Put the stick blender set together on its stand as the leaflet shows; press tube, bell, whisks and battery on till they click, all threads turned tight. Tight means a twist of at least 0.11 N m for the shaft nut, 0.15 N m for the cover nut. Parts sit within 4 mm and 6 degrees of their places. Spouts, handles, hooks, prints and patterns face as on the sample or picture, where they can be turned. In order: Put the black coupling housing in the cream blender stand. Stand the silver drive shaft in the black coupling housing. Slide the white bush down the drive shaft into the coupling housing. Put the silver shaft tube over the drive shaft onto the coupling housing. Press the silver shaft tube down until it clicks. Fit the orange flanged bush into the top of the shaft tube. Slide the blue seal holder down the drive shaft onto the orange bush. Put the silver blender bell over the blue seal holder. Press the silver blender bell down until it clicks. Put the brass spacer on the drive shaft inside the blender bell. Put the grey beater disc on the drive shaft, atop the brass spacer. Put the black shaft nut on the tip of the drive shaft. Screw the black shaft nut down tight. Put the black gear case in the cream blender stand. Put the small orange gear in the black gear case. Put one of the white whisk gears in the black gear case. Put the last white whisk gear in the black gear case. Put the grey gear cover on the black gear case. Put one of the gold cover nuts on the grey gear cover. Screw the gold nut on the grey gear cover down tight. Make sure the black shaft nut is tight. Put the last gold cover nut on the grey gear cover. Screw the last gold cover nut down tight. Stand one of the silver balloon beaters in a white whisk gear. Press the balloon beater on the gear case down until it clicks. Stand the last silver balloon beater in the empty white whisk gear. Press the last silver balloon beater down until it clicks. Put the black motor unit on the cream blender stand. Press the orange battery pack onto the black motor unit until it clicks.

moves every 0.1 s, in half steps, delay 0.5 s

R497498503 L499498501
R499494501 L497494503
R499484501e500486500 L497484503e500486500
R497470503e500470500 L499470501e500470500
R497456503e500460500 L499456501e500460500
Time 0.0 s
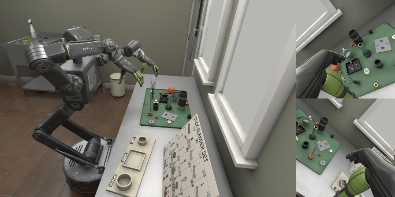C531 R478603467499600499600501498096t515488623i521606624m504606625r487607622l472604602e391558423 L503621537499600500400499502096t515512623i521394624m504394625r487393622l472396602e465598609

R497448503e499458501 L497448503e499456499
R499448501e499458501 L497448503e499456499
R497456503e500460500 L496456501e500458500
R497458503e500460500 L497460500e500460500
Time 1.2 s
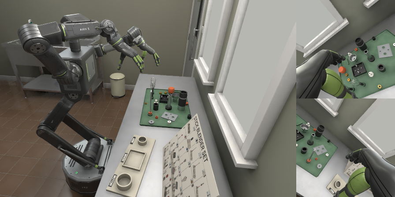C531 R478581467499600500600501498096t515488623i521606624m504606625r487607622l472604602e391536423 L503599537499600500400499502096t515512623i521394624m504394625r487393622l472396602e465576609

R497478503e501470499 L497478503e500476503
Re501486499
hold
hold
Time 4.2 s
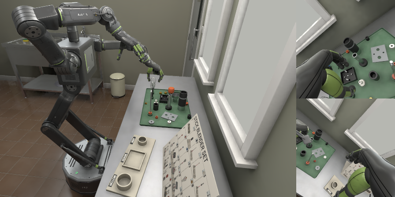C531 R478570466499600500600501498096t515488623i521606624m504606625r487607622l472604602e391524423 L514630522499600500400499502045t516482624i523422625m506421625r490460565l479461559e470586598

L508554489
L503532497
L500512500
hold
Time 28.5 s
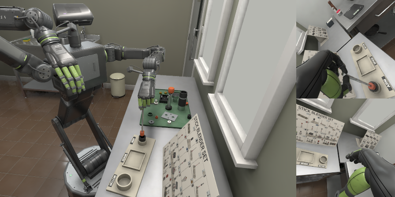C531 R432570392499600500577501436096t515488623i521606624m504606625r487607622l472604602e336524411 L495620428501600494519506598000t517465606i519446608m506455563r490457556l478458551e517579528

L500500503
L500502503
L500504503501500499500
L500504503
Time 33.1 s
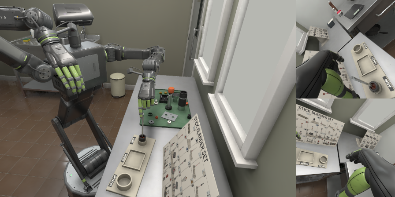C531 R432570392499600500577501436096t515488623i521606624m504606625r487607622l472604602e336524411 L495621428502600491519508598069t517510624i515395624m506456574r490460566l478461559e517581529

L521482527500488500500t500483502i500511502
L538502544501484501500t500485501i500513501
L551530556503480500500t500490500i500511500e502504558
L558548563504476501500t500489500i500511500
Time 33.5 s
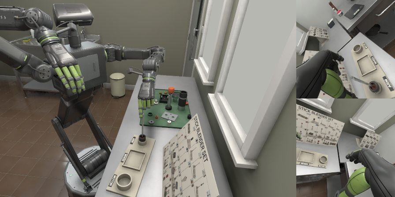C531 R432570392499600500577501436096t515488623i521606624m504606625r487607622l472604602e336524411 L495621428502600491519508598072t515512623i515394624m506456574r490460566l479461560e517581529

L554554562503476503500t500487500i500510500
L553558561503476503500t500489500i500511500
L551560559501476501500t500491500i500511500
L551560556503476500500t500500499i500503499
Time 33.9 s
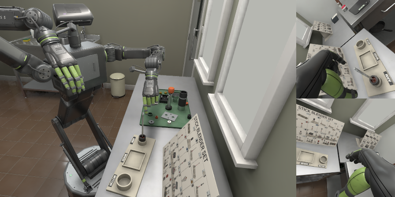C531 R432570392499600500577501436096t515488623i521606624m504606625r487607622l472604602e336524411 L503623436503600493507507600046t515494625i515411626m506456574r490460566l479461560e517580538

L550562558504476501500t500494499i500507499m500500498r500500498l500500498
L550562558503476503500t500500499i500503500m500501500r500500499l500500499
L550562558501476501500t500495499i500507499m500500499r500500499
L548562556501478501500t500500501i500501500m500500501r500500501l500500501e489512531
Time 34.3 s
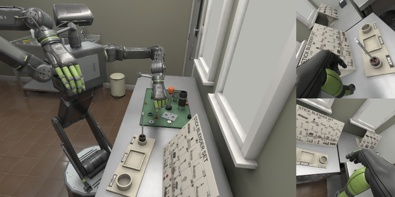C531 R432570392499600500577501436096t515488623i521606624m504606625r487607622l472604602e336524411 L515635449502600495489505599025t515481625i515424626m506456574r490460566l479461560e516586552

L547562555503478503500t500498500i500503500
L541560549503478503500t500502501i500498501
L536556544501480501500t500501500
L523542531500486500500t500501500
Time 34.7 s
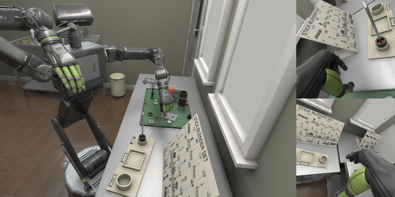C531 R432570392499600500577501436096t515488623i521606624m504606625r487607622l472604602e336524411 L527650462501600498470503596019t515478624i515430625m506457574r490460565l479461559e514590561

L511530520500490500500
L503514508
hold
hold
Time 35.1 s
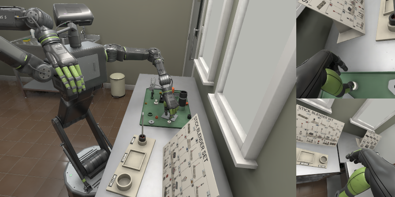C531 R432570392499600500577501436096t515488623i521606624m504606625r487607622l472604602e336524411 L536663472499600499456500590019t515478624i515430626m506457574r490460566l479461559e511593566

hold
hold
hold
L497496497
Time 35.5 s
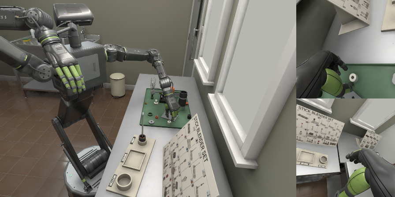C531 R432570392499600500577501436096t515488623i521606624m504606625r487607622l472604602e336524411 L538668475499600499452500587020t515478624i515429626m506457574r490460566l479461559e511595567

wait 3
L499510501
L499522501501498499500
L499526501
L499522501
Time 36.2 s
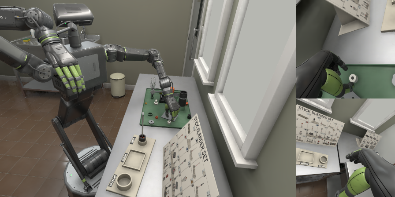C531 R432570392499600500577501436096t515488623i521606624m504606625r487607622l472604602e336524411 L538667474499600499452500588020t515478624i515429626m506457574r490460566l479461559e511595567

L499520501
L497514500
L499508501
L499500501500500500500
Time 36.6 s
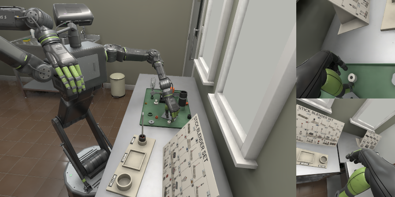C531 R432570392499600500577501436096t515488623i521606624m504606625r487607622l472604602e336524411 L538671474499600500451500587020t515478624i515429626m506457574r490460566l479461559e511597566

hold
Lt500494500i500507500
L499498501t500488500i500512500
hold
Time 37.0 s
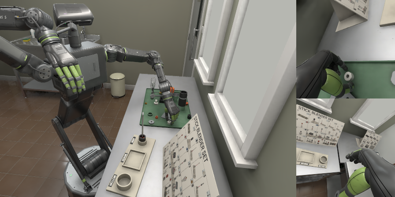C531 R432570392499600500577501436096t515488623i521606624m504606625r487607622l472604602e336524411 L538675474499600500451500587020t515478624i515429626m506457574r490460566l479461559e511598565

Lt500496499i500505498
Lt500494498i501508497m500500497r500500497l500500498
Lt501493498i502509497l501500497
Lt501491498i501508498m500500497r500500497
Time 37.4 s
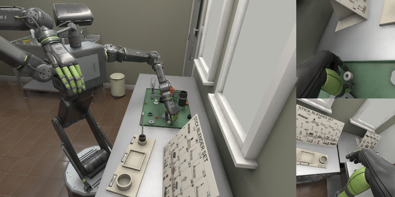C531 R432570392499600500577501436096t515488623i521606624m504606625r487607622l472604602e336524411 L538675475499600500451500587012t515473624i515435626m506457574r490460566l479461559e511598565

Lm500500497r500500497l501499497
Lm500500497r500500497
Lm500500497r500500497l500500498
Lm500500497r500500497l500500498
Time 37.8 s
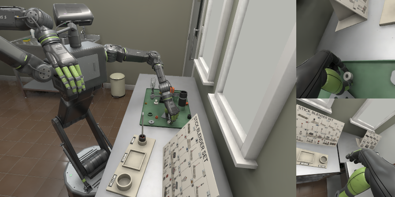C531 R432570392499600500577501436096t515488623i521606624m504606625r487607622l472604602e336524411 L538675475499600500451500587009t515471624i515438625m506456572r490460564l479461558e511598565

L499494501
L499480501m500500497r500499497l500499498
L497464500
L487450493500504500500m500500497l500499498
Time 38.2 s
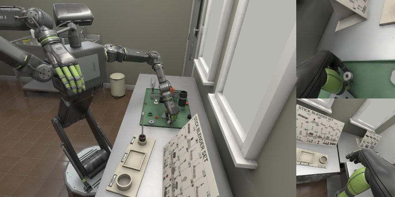C531 R432570392499600500577501436096t515488623i521606624m504606625r487607622l472604602e336524411 L538675475499600500451500587008t515471624i515438625m506456569r490460561l479460555e511598565

L476442482501508501500m500499498r499499499e506474497
L462436468501514501500
L450432456499518501500
L446430449499520501500r500498499
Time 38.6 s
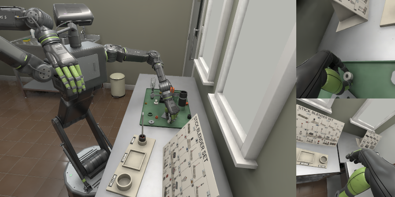C531 R432570392499600500577501436096t515488623i521606624m504606625r487607622l472604602e336524411 L538671475499600500451500587008t515471624i515438625m507456565r491459557l479459552e511597566

L449430449501520501500
L447430448501522501500
L447432448501522501500
L447434445500522503500
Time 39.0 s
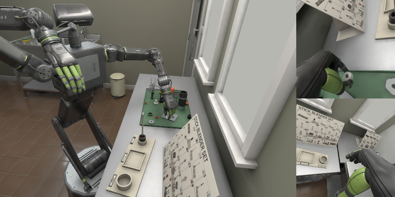C531 R432570392499600500577501436096t515488623i521606624m504606625r487607622l472604602e336524411 L530658468499600500460499591009t515471624i515438625m507455563r490458557l478459551e512592564

L447434445500524503500e513470445
L449436444501526501500
L447436442500526500500
L447440442499526501500
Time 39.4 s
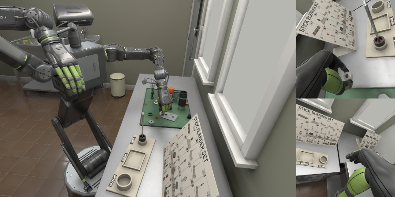C531 R432570392499600500577501436096t515488623i521606624m504606625r487607622l472604602e336524411 L519643457498600501475498597009t515471624i515438625m507455563r490457556l478459551e515588556

L449442441499526501500
L450452442501526501500
L456460448501524501500
L466480461500518500500
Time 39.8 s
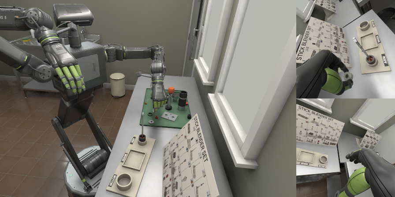C531 R432570392499600500577501436096t515488623i521606624m504606625r487607622l472604602e336524411 L508630444497600502494498600009t515471624i515438625m507455563r490457556l478459551e517582543

L477498475500512500500
L490504490499506501500
Le500496500
hold
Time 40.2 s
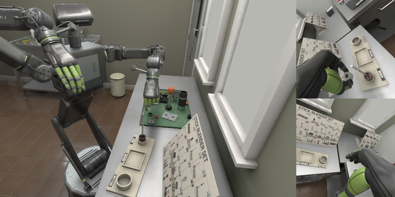C531 R432570392499600500577501436096t515488623i521606624m504606625r487607622l472604602e336524411 L497619432497600504513497599009t515471624i515438625m507455563r490457556l478459551e517578528

hold
hold
hold
L500498503
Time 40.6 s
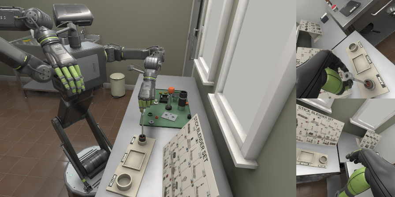C531 R432570392499600500577501436096t515488623i521606624m504606625r487607622l472604602e336524411 L495619428496600503519497598009t515471624i515438625m507455563r490457556l478459551e516578524

L501500504
Lt502491497i501507498m500500499
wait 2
L499502504501500499500
L496506504503500497500
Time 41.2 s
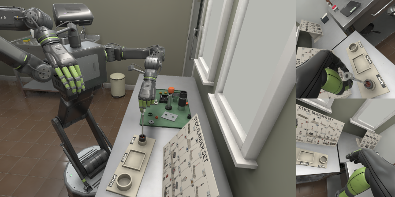C531 R432570392499600500577501436096t515488623i521606624m504606625r487607622l472604602e336524411 L495619428496600503519498598009t515471624i515438625m507455563r490457556l478459551e516578524

L496510504
L497512503
L500514503
L500512503
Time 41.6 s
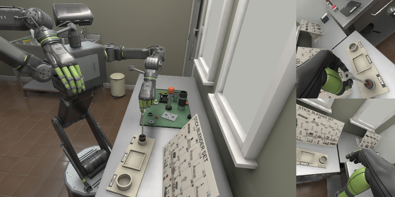C531 R432570392499600500577501436096t515488623i521606624m504606625r487607622l472604602e336524411 L495620428496600503519498598008t516470624i515437625m507455562r490457556l478459551e516578524

L500506503
hold
hold
L500504503500500506500
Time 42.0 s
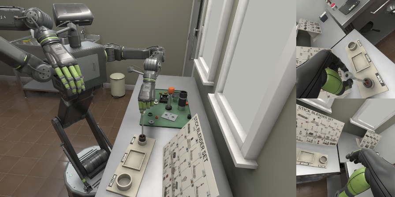C531 R432570392499600500577501436096t515488623i521606624m504606625r487607622l472604602e336524411 L494623429497600504519496598008t516470624i515437625m507455562r490457556l478459551e516579524

L503512503500500511500
L506514503501500521500
L504510501503500531500
L504510501504500535500t500492498
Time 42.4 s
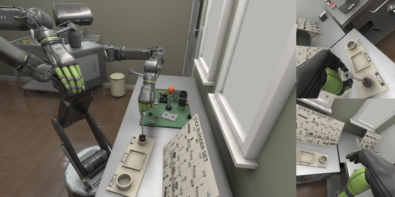C531 R432570392499600500577501436096t515488623i521606624m504606625r487607622l472604602e336524411 L495624429497600504519496598008t516470624i515437625m507455562r490457556l478459551e516580524

L504512501504500535500
L504512501506500534500
L504512501506500534500
L504516501504500533500
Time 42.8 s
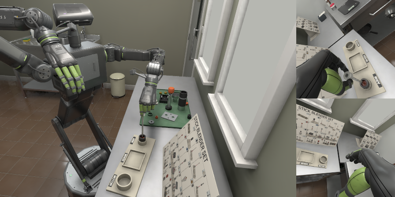C531 R432570392499600500577501436096t515488623i521606624m504606625r487607622l472604602e336524411 L495626429485599505519497598008t516470624i515437625m507455562r490457556l478459551e516585524

L504526501503500528500
L501542501
L499560504500500500500e496526499
L499570504500500494500e496522499
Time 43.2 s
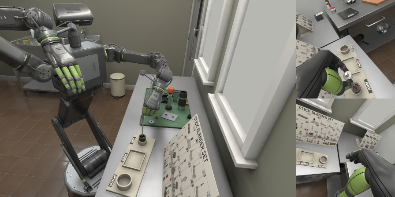C531 R432570392499600500577501436096t515488623i521606624m504606625r487607622l472604602e336524411 L495629429460591509520499598008t515470624i515437625m507455562r490457556l478459551e515592522

L499572501499500493500
L499572501499500493500
L500570503499500493500
L500558503499500493500
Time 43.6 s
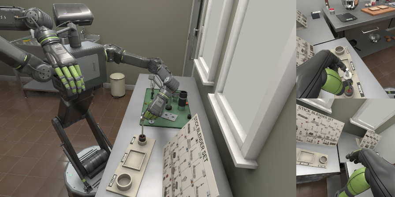C531 R432570392499600500577501436096t515488623i521606624m504606625r487607622l472604602e336524411 L495636428446583511520500598008t515470624i515437625m507455562r490457556l478459551e514599520

L499544501
L497528503
L500516503
L500506503
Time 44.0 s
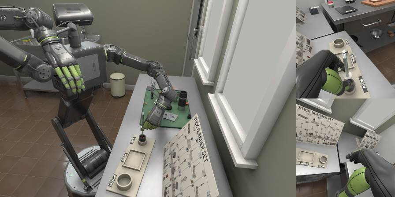C531 R432570392499600500577501436096t515488623i521606624m504606625r487607622l472604602e336524411 L495653429450586511520499598008t515470624i515437625m507455562r490457556l478459551e512606520

hold
hold
L500502503501500499500
L501498504t501495499i501505499
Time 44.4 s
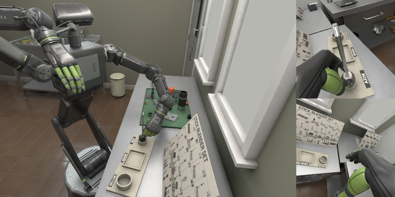C531 R432570392499600500577501436096t515488623i521606624m504606625r487607622l472604602e336524411 L495662429452587510520500598008t515470624i515438625m507455562r490457556l478459551e511609520

Lt500498500i500501500
L500498503t500501500i500499500
Lt500503500i500497500
hold
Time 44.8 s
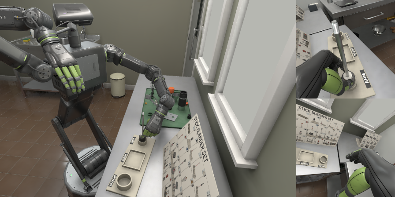C531 R432570392499600500577501436096t515488623i521606624m504606625r487607622l472604602e336524411 L495662428452587510520500598008t515470624i516438625m507455562r490457556l478459551e511609520

Lt500502500
Lt500501500i499498500
Lt500499500i499498500
L499496501t500499500i499498500
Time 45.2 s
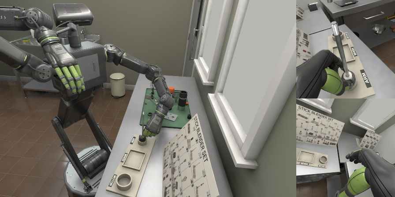C531 R432570392499600500577501436096t515488623i521606624m504606625r487607622l472604602e336524411 L496662429453587510520499598011t515472624i516436625m507455562r490457556l478459551e511609520

L500490503
L500484503i500498500m500500501r500501501l500500501
L499482501t500501500m500501506r500502504l500500503
L499484501m500500507r500501503l500501503
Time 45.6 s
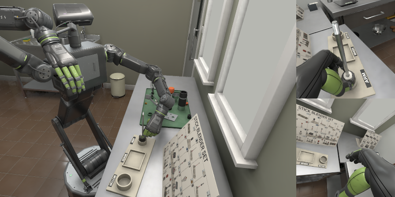C531 R432570392499600500577501436096t515488623i521606624m504606625r487607622l472604602e336524411 L496662429453587510520499598013t515473624i515435625m507455562r490457556l478459551e511609520

Lt500502500m500500507r500501506l501502505
Ll500501503
Lt500496500i500504500m499501505r500501506l501501505
hold
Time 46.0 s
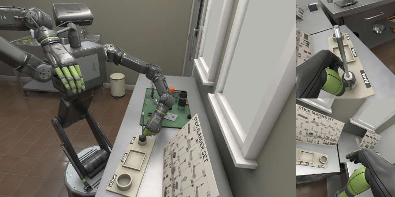C531 R432570392499600500577501436096t515488623i521606624m504606625r487607622l472604602e336524411 L496659429453587510520499598013t515473624i515433625m507456564r490458557l478459552e511608520

Li500504500m500500503
Lt500497500i500504500l500500501
Lt500497500i500504500
Li500504500
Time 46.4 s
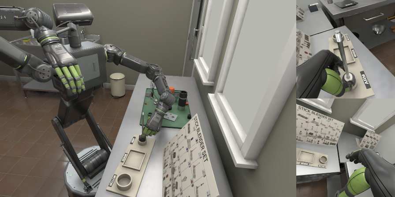C531 R432570392499600500577501436096t515488623i521606624m504606625r487607622l472604602e336524411 L496658429453587510520499598014t515474624i515433625m506456571r490459564l478460557e512608520

Lt500501500i500501500
Lt500497499i500504499m500500498r500500499l500500499
Lt500498500i500501500m499500500r500501500l501500500
Li500504499m500500499r500500499l500500499
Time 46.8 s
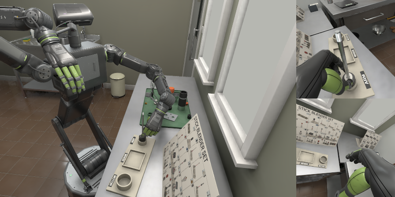C531 R432570392499600500577501436096t515488623i521606624m504606625r487607622l472604602e336524411 L496658429453587510520499598006t515469624i515438625m507456574r490460566l479461560e512608520

Lt500498500i500503499m500500498r500500498l500500498
Lt500500501i500499500m500500501r500500501l500500501
Lt500498500i500502500m500500501r500500501l501500500
L499504501m500500499r500500499l500500499e500498497
L499512501t500501500i500499501m500500501r500500501l500500501e500498497
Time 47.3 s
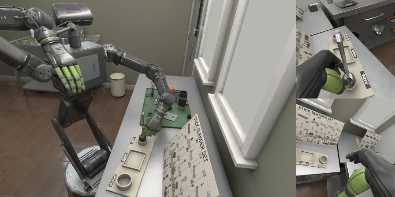C531 R432570392499600500577501436096t515488623i521606624m504606625r487607622l472604602e336524411 L496658429453587510520499598002t515466624i516441625m506456574r490460566l479461559e512608520

L500516503t500501500m500500501r500500501l500500501e497506497
L500518503i500497500
L499520504i499497500
L499518504
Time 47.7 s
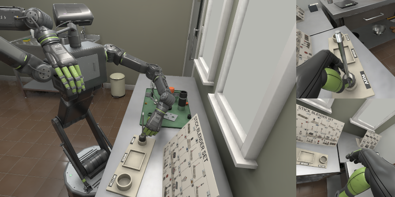C531 R432570392499600500577501436096t515488623i521606624m504606625r487607622l472604602e336524411 L496659429453587510520499598001t515465624i516442625m506456574r490460566l479461559e512607520

L499514504t499501501i499497501
L499514504t498501500i499498500
Lt498497499i500502499m500500498r500500498l500500499
Lt498497499i500503499m500500497r500500497l500500497
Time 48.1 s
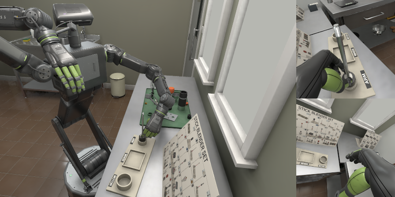C531 R432570392499600500577501436096t515488623i521606624m504606625r487607622l472604602e336524411 L495662428452587510520500598001t516465624i516442625m506456574r490460566l479461560e511609519

L496512504r500500498l501500498
L497498506t498500500i500501500
L500486506t498503501i499496501m500501501r500500501l500500501
L507474501t498506501i499495501m500500502r500500502l500500502
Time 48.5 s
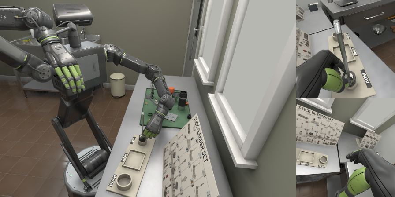C531 R432570392499600500577501436096t515488623i521606624m504606625r487607622l472604602e336524411 L496662428452587510520500598001t517465624i516441625m506456574r490460566l479461560e511609519

L518464499i499495501
L530460496t500504500m500500501
L537460494
L533468496
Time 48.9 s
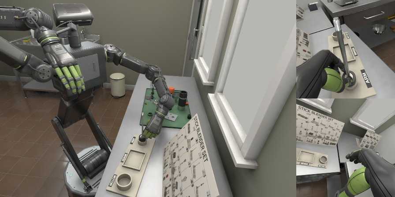C531 R432570391499600500577501436096t515488623i521606624m504606625r487607622l472604602e336524411 L496662428453587510520499598000t516463624i516442625m506456572r490460564l479461557e511608520

L523476497
L513486499
L504492501
hold
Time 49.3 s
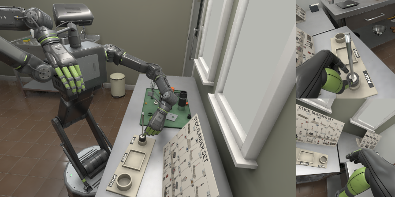C531 R432570392499600500577501436096t515488623i521606624m504606625r487607622l472604602e336524411 L501655428453587510520499598007t515469624i515437626m506456574r490460566l479461559e512605517

hold
Li500499500
Lt500504501i500493501m499500504
Lt500517502i499479502m499498520
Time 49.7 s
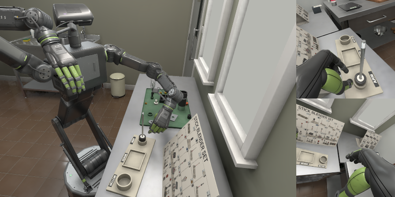C531 R432570392499600500577501436096t515488623i521606624m504606625r487607622l472604602e336524411 L505651426453587510520499598008t515470624i515437626m506456574r490460566l479461559e512603516

Lt500532501i505467501m498477542
Lt500536498i505467498m498445545
Lt500527497i506477496m500447529
Li505489497m502460508
L499498501m502483500
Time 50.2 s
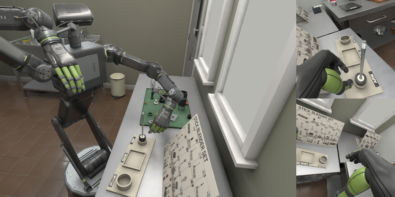C531 R432570392499600500577501436096t515488623i521606624m504606625r487607622l472604602e336524411 L505651427453587510520499598017t515475625i515429627m506457581r490460566l479461559e512603516

hold
Li501500500
L500496506t500490501i500505501m500506500
L509492523499500499500t500484501i500512501m500511499
